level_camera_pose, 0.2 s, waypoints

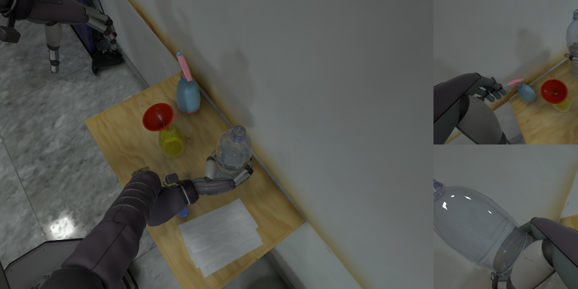R 66 711 332, 43 0 90, 90 0 -43, 31, tips 18 23 138, 20 69 138, 4 68 137, -12 74 136, -28 88 120. L -277 504 457, 0 100 0, -82 0 -57, 114, tips 15 24 137, 21 -109 141, 4 -109 141, -13 -110 136, -28 -111 118. Camera 870, 3 90 44, 100 -3 0
R517678333543500590590500457031t500500500i500500500m500500500r500500500l500500500 L431626364500600500418500443114t500500500i500500500m500500500r500500500l500500500

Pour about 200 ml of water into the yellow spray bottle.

R517677333542500591591500458015t498521495i500491499l501495501
